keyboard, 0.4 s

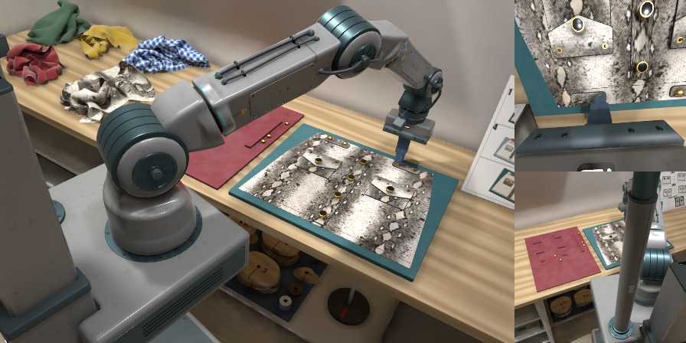R 400 671 919, 0 100 0, -84 0 54, 0. Base. Camera 712, 2 62 78, 100 -4 0

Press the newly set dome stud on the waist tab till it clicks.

> f9
